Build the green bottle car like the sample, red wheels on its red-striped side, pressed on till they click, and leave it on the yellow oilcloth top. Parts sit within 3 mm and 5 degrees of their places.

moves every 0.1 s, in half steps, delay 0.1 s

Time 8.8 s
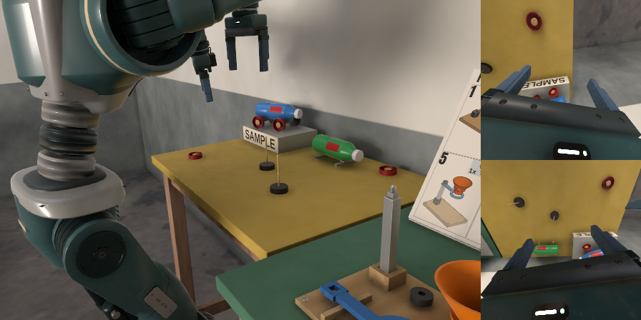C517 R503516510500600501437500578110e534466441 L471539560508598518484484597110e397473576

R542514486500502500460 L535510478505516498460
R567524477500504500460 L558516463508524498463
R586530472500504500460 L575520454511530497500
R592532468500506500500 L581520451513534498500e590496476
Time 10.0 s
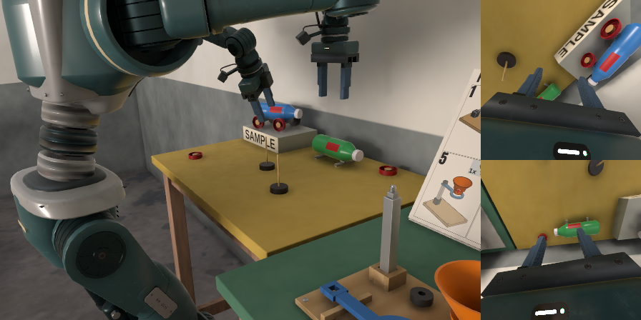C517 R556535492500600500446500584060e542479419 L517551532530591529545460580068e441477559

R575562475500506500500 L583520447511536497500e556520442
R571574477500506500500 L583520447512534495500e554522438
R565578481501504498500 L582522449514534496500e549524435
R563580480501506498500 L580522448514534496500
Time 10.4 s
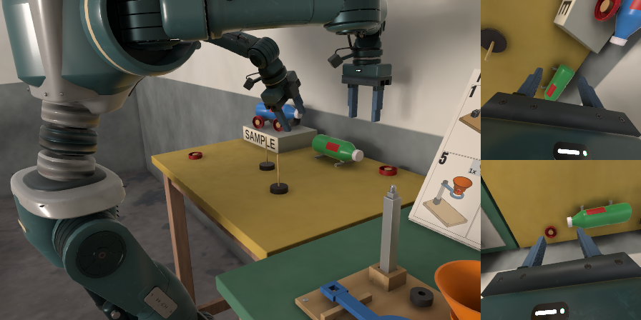C517 R573550487499600500450500587060e542486419 L536556520539588528563452561068e454482546

R561578481 L577520451512534495500
R547562485501504498500 L562516461509528496500
R532540492 L541510475506518497500
R515520497 L523504487504508497500
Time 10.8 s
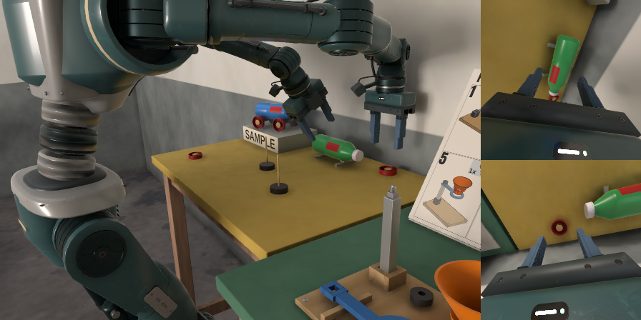C517 R585565483499600500453500588060e541494423 L551560510547585525574447541068e463488532

hold
R500498500498502499500
R500498500 L499500502500500500500
R499500502500500500500
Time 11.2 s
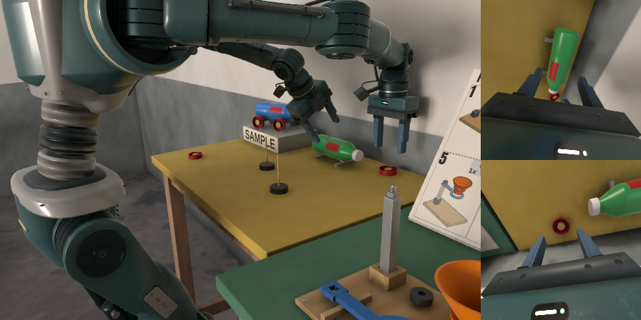C517 R586567482500600500454500589060e541495425 L553560509548584525574446539068e464490529

R500502500 L501502503
R500512500 L504514505
R502526501 L510530510
R499540502 L519544515
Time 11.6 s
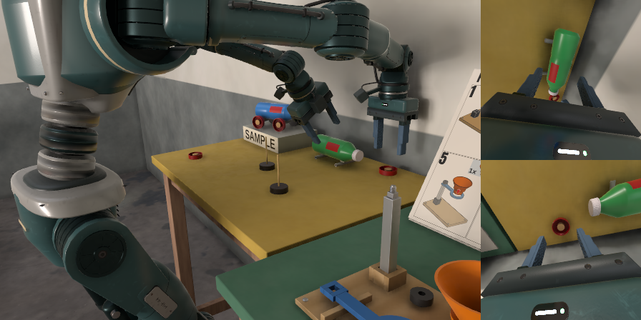C517 R586568482500600500454500589060e540496426 L554562510548584525574446539068e464491529

R499548502 L527554517502500501500
R500544500 L526550514
R500536500 L523540512
R500524500 L516526509
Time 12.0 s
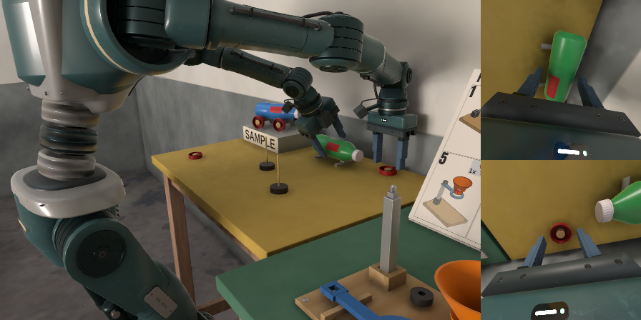C517 R586578482500600500454500589060e539501428 L559573513547584526575446539068e466500522

R500514500 L507514504
L504504502
hold
hold
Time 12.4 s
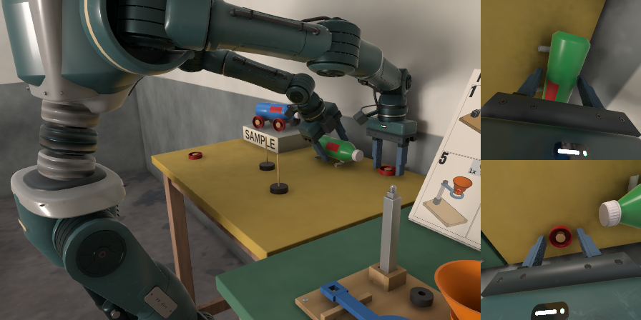C517 R586581483500600500454500589060e538503430 L561576514548584526575446538068e466504517

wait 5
R500500500500500500460 L500500500500500500478
R500500500500500500460
R500500500500500500460
R500500500500500500460
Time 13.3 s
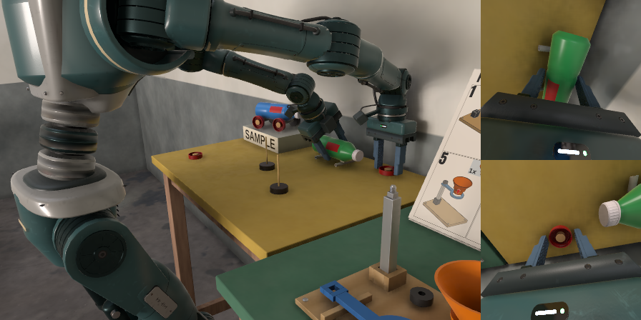C517 R586581482500600500454500589047e538503430 L561576514548584526575446538055e466504517

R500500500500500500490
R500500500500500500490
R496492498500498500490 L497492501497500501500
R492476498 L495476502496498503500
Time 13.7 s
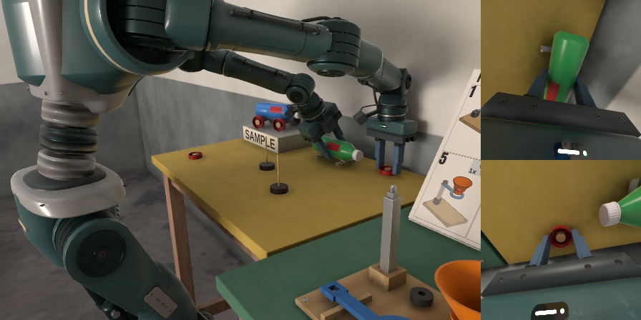C517 R586581482500600500454500589042e538503430 L561576514548584526575446538048e466504517

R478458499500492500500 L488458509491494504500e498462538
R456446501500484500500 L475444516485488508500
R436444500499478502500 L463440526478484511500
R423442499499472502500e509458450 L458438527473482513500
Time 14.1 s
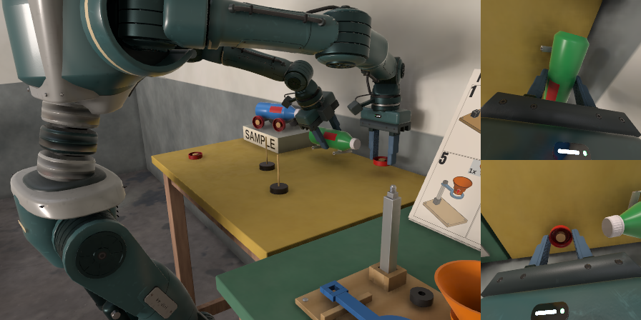C517 R581572482501600500448500585043e541498422 L558568516544587522574451546048e465497525

R417444498499470502500e507460458 L455438528473482513500
R416444500501470503500 L453440527473482513500
R416446500501470503500 L455442528470480513500
R416444500499470502500 L455440528469480515500
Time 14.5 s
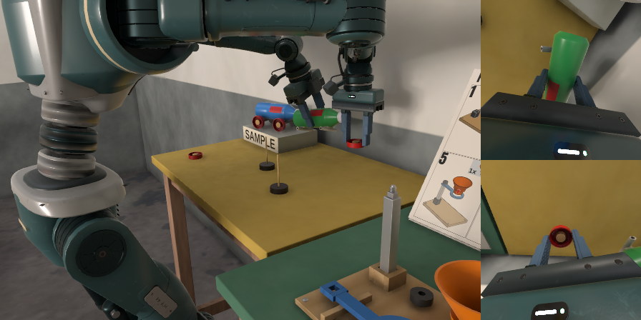C517 R563560482500600500430500572042e542489412 L548554522534594509570469564048e459488540

R418446501499470502500 L455440528472482514500
R420448500499470502500 L457440529472482514500
R431454501499474502500 L456440526472480514500
R447466501499482502500 L456438526472480514500e468476533
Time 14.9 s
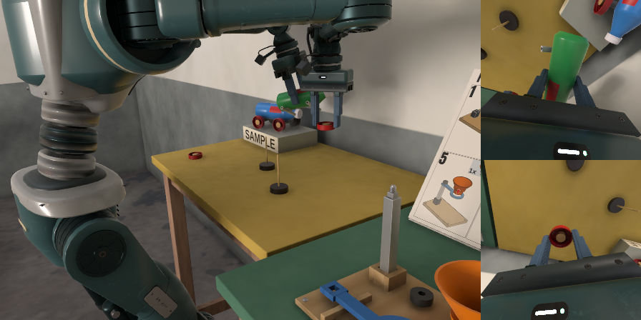C517 R545548482500600500416500554042e543484407 L538541528524597492562491578048e452484550

R468480501500490500500e499484502 L453444524472482514500
R488490501500496500500e499486502 L447454522472482514500
Re500496500 L440468515472482514500
L428484507472480514500
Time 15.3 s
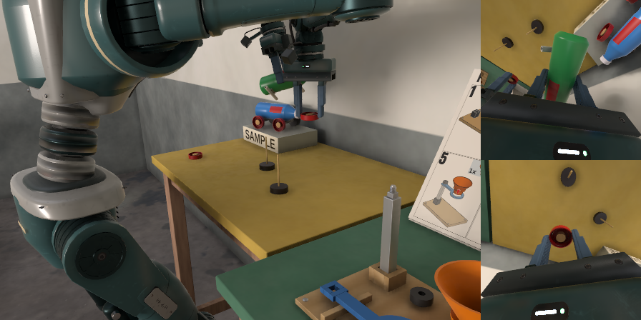C517 R537543482500600500411500546042e542481407 L527529533517595474549515586048e444480558

L422494501473480513500
L419498499472482514500
L421498498472482514500
R500500500 L423502495472482514500
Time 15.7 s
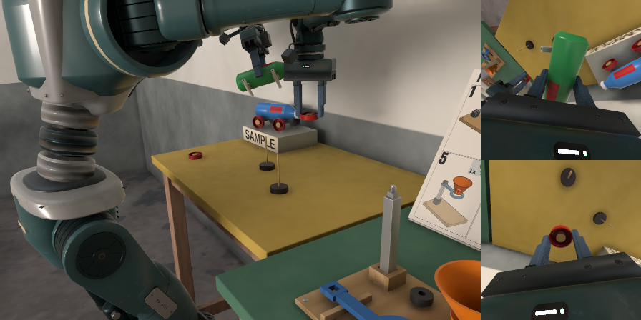C517 R537543482500600500411500546042e542481407 L511526534513589457533537587048e429483568

L440510485472482514500
L462522473472482514500e461528513
L484536457472480514500e477532505
L500548445472482514500e496538498
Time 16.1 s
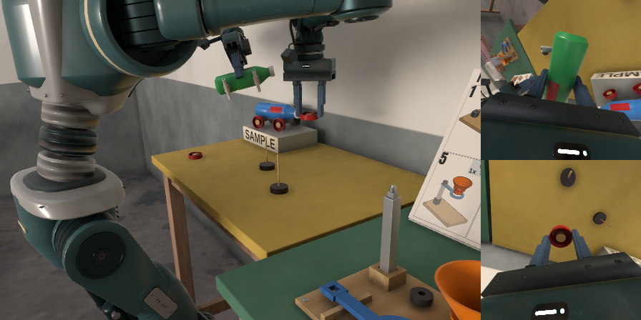C517 R537543482500600500411500546042e542481407 L497528530512579440516558580048e417489573

L509552441471482512500
L514550441473482513500
L513550443473482513500
L512550449476484510500
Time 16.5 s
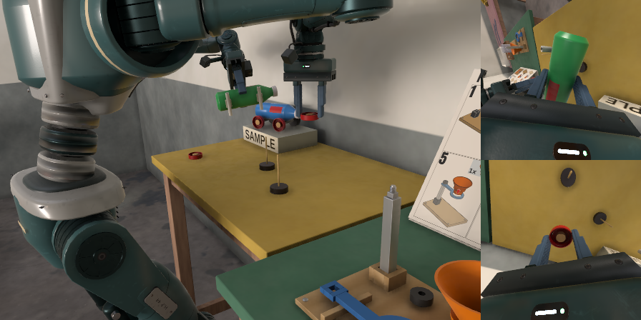C517 R537543482500600500411500546042e542481408 L499539518514566426499575566048e417499572

L507544463482488508500
L504532480491492504500
L502520492
hold
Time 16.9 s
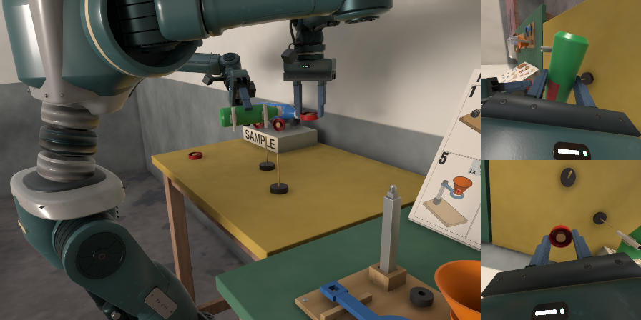C517 R537543482500600500411500546042e542481408 L500549509518556419488583555048e418508570

L499502502500500500500
hold
hold
L498504499
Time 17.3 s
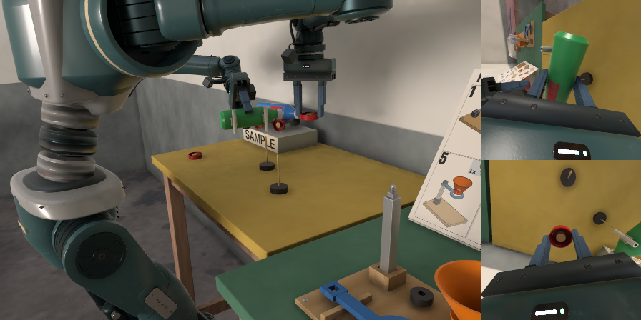C517 R537543482500600500411500546042e542481408 L500550509518556419488583555048e418508569

R499500502500498500500 L498508499502500501500
R489500512500494500500 L496512500504500502500
R476500523500488500500 L497512501504500502500
R461500538500480500500 L497514501
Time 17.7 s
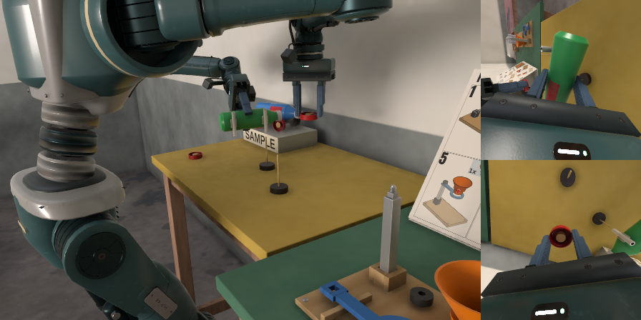C517 R536543483500600500410500544042e542481409 L500551509518557420487582556048e418508569

R449498552500474500500 L498518499
R443498560500472500500 L500526500
R442500562502470501500 L502536501e504512493
R443500560502470501500 L500552500e505516491
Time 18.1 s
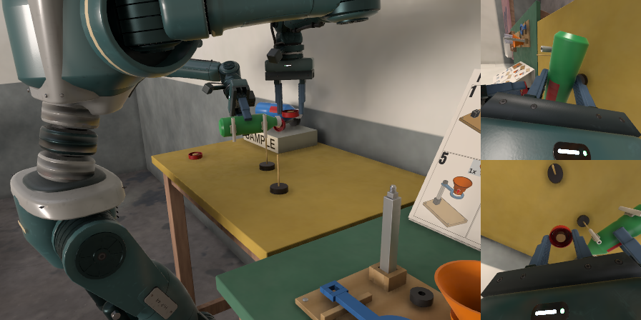C517 R526542493500600499404500527042e542481421 L500555509518558420487582556048e418510569

R444498556500472500500 L500564500
R456498544500478500500 L500564500
R472500530502486501500 L500554500
R488500514 L501536498
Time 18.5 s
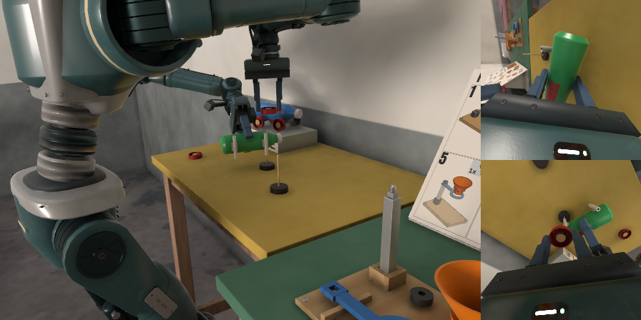C517 R514542505500600499400500507042e539481435 L500568509517558420487582556048e419516566

R495500504 L500518500
R500500500500500500500 L500506500
R500500500
hold
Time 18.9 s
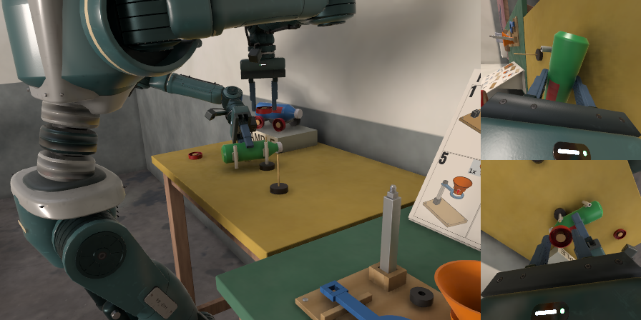C517 R512542507500600500400500504042e538482437 L500573509518557420487582556048e419518564

hold
R501514498
R502530496
R500548496
R500560496
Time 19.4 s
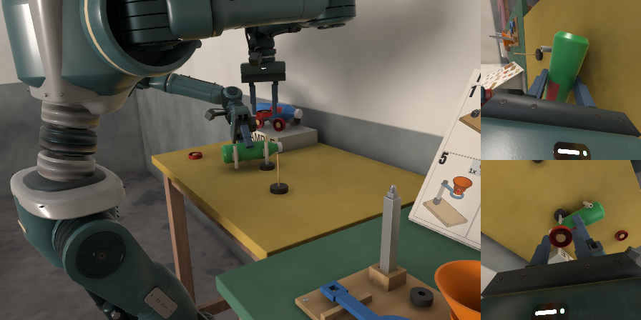C517 R512545507500600500400500504042e538483437 L500573509518557420487582556048e419519564

R499554497
R501542498
R500532500
R500528500
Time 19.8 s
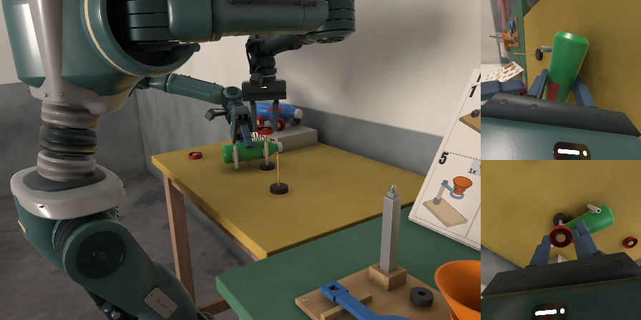C517 R512557506500600500400500504042e538489437 L500573509518557420487582556048e419519565

R500524500
R500522500
R501524498 L502502501
hold
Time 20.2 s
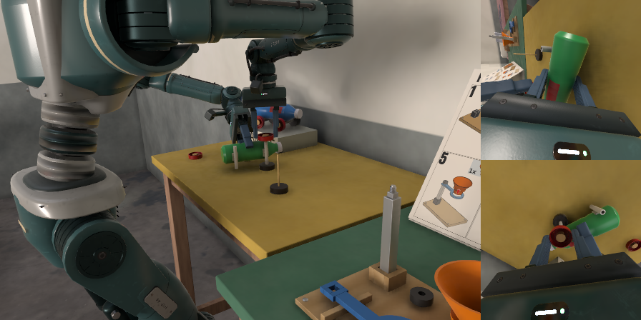C517 R512560506500600500400500504042e538491437 L500573509518558420487582556048e419518564

R499514497
R499504497
R501494498
R500488500
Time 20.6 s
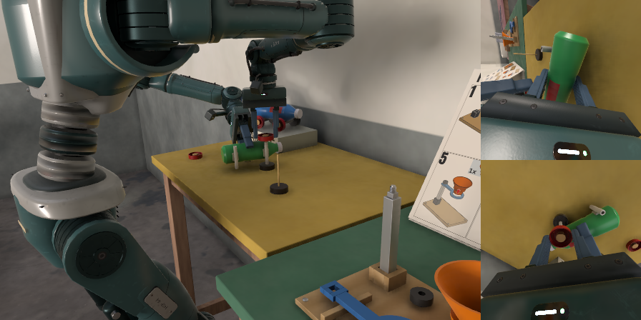C517 R512560506500600500400500504042e538491437 L500573509518557420487582556048e419519564

R498488499
R497490501
hold
hold
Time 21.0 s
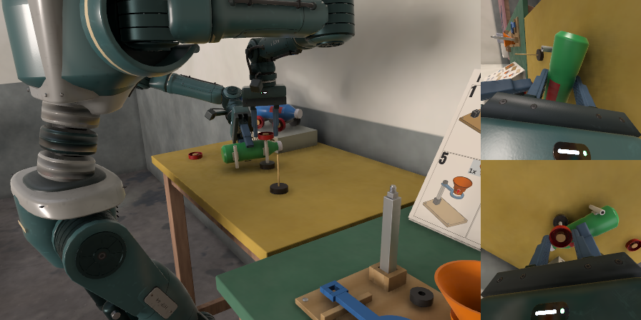C517 R512559506501600500400501504042e538490437 L500573509518557420488582556048e419519564

R500494500499500502518
hold
hold
hold
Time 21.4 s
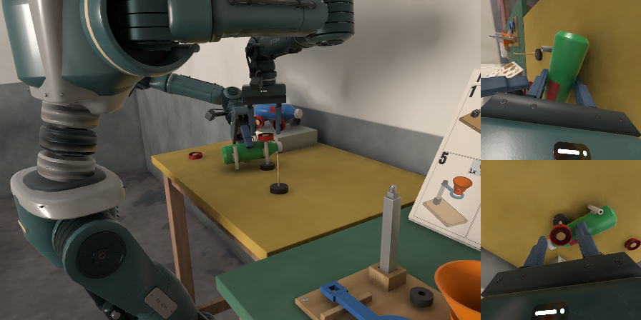C517 R512558506500600500400500504060e538490437 L500573509518558420487582556048e419519564

R500500500 L500500500
R499484497 L499494502
R498464495 L500484504
R498456495500502500500 L500460516500502500500
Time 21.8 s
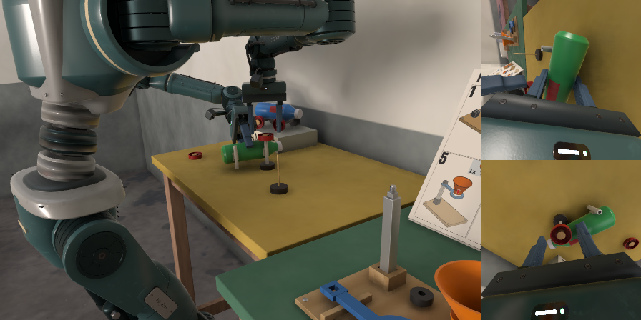C517 R512556506500600500400500504060e538489437 L500573509518558420487582556048e419518565

R496452498500506500500e502470496 L499436527500504500500e497462519
R490438506500508500500e498460504 L500418538500504500500
R483430511500510500500 L500410546500506500500
R485454508500508500500 L500414555500506500500
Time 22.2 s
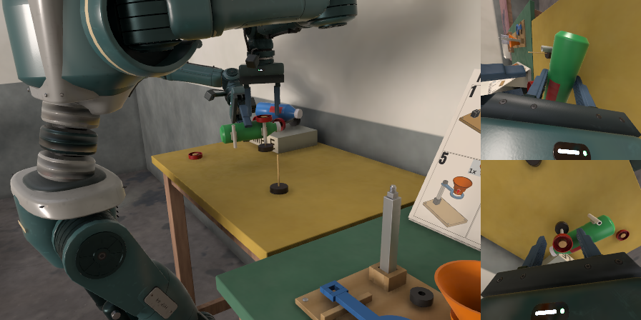C517 R511543506500600500400500509060e538483436 L500558516516558420488581557048e418511568

R490484506 L501424562500506500500
R471492521500506500500 L502436576500506500500
R444486540500512500500 L503446583500508500500
R424488552498514499500 L502450590500508500500e522468498
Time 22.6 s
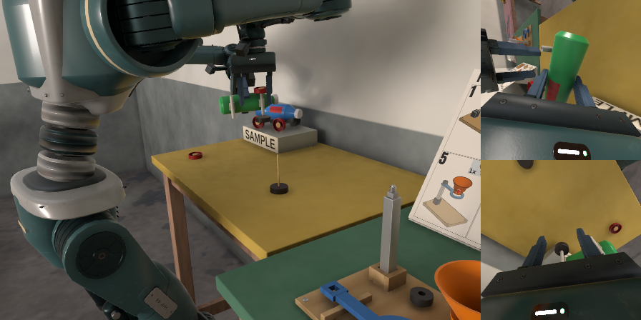C517 R505538510500600500401500515060e536479440 L500542531512558420491581558048e418503571

R418496555500516500500 L502452590500506500500e530468496
R418500555500516500500 L502458581500506500500e533472490
R417500557500514500500 L504464568e536474488
R417502557502514501500 L501478544500504500500
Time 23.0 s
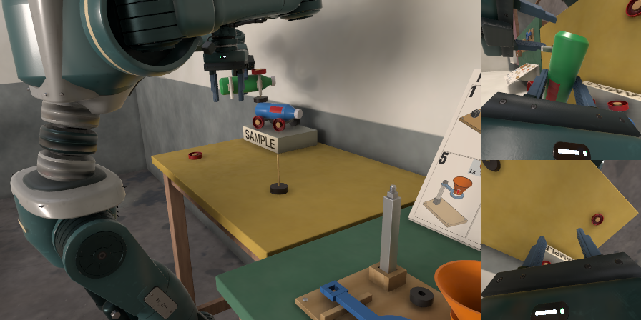C517 R487537522500600499404500526060e527478457 L500531550508558419494582558048e424497570

R417502557502514501500 L500490521
R419504556500514500500 L501498507
R425510550501514498500
R441532538503514499500
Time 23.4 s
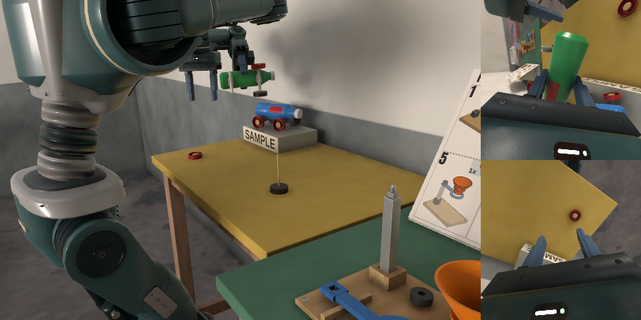C517 R468538534500600499407500537060e512479472 L500529555507558419495582558048e428494568

R461558526502514501500
R480580516502514501500
R491592509502514501500
R494588503500514500500
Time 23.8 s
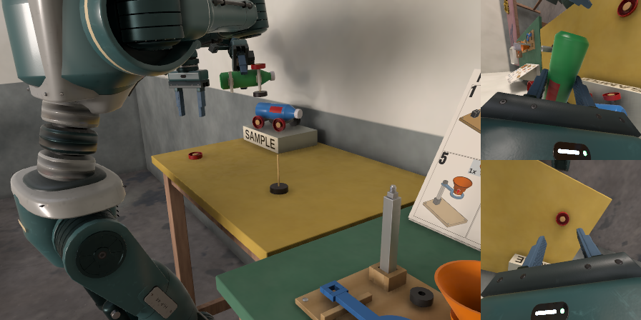C517 R460552540500600500412500547060e503485478 L500529555507558419495581558048e428494568

R494576503501512498500
R496550503
R499524502502502501500
hold
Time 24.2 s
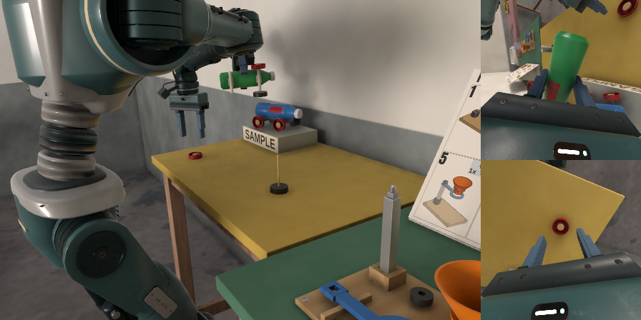C517 R459566540500600500415500553060e500494480 L500529555507558419495581558048e428494568

hold
hold
R500512500
R502528501
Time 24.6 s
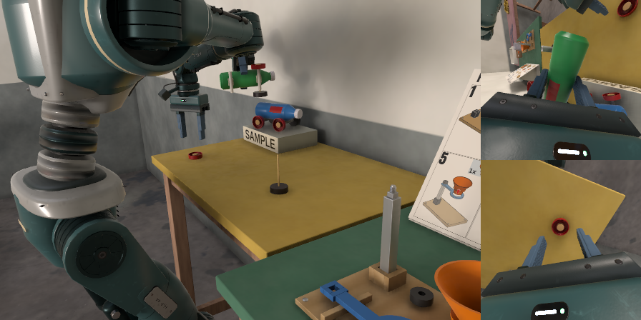C517 R459567540500600500415500553060e500494480 L500529555507558419495581558048e428494568

R502544501
R504554502
R502550501
R502538501
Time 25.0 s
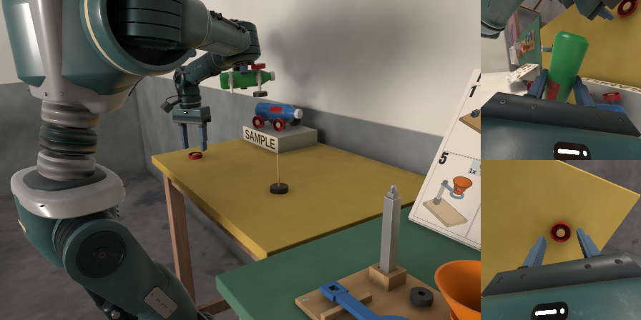C517 R460577541500600500415500553060e498500480 L500529555507558419495581558048e428494568

R500524500
R499514502
R499506502
hold
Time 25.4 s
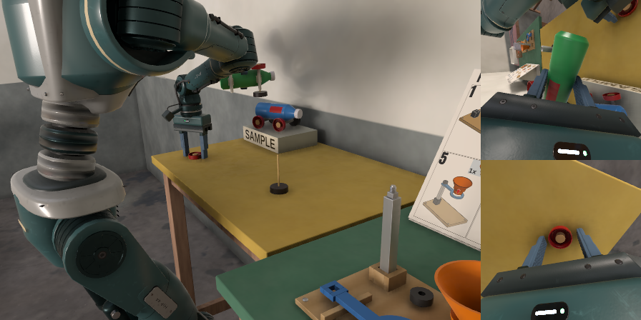C517 R460582541500600500415500553060e496503480 L500529555507558419495581558048e428494568

hold
R501500498500500500460
R501500498500502500460
R500500500500502500460
R500500500500500500460
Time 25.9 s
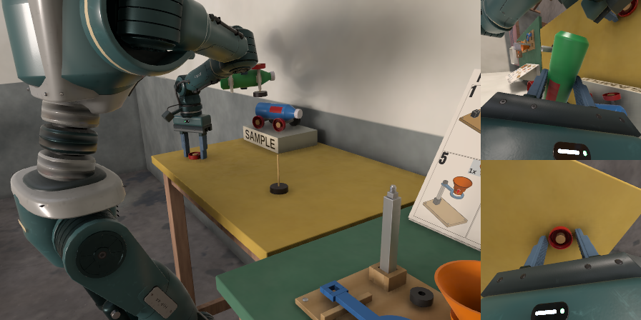C517 R460582541500600500416500554050e496503479 L500529555507558419495581558048e428494568

R500500500500498500460
R500500500500500500490
R502496501500500500490
R506482494500500500490
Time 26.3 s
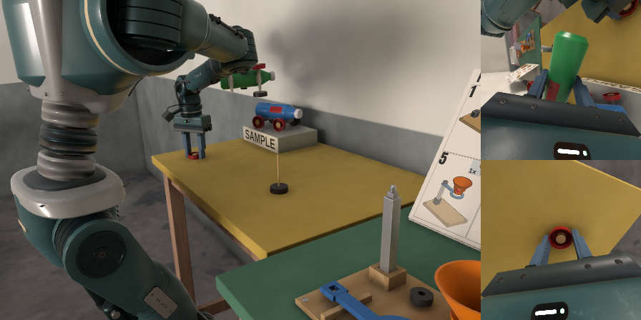C517 R460582541500600500416500554042e496503479 L500529555507558419495581558048e428494568

R511468483
R524458461
R541456436498498499500
R552460421
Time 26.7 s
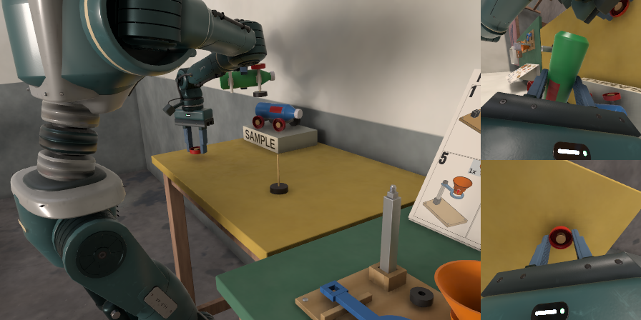C517 R463576536500600501416500554042e503499477 L500529555507558419495581558048e428494568

R557462415497498501500 L502500496
R558464413 L507504479
R558464411499498502500 L512508457500502500500
R558464411 L522514430
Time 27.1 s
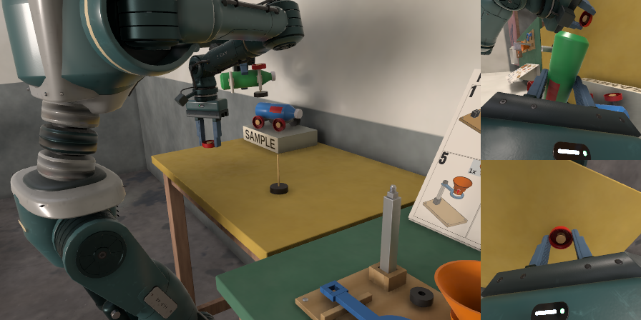C517 R475567519500600500415500552042e522490464 L501529553507558419495581558048e428495568

R559464412498498499500 L530518407500504500500
R559464412498496499500 L530520398500506500500e518512487
R558464409 L530520398e524510486
R558464411497498501500 L531522396498504499500e529514479
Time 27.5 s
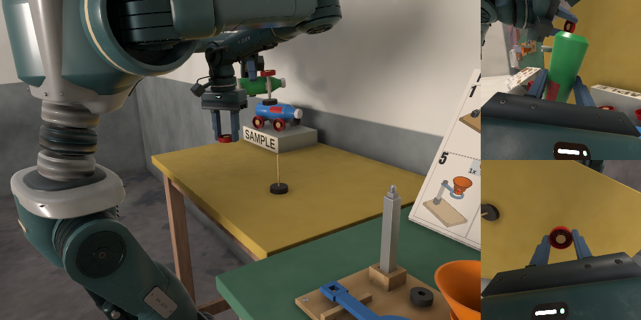C517 R488559499500600501414500550042e535483444 L507533534504558419496581558048e430498566

R558466413 L531522396498504499500e537512474
R559466412498498499500 L531520396500504500500e540514469
R558464411498498499500 L530518398500504500500e542516464
R558464411497498501500 L531520396500504500500e546516457
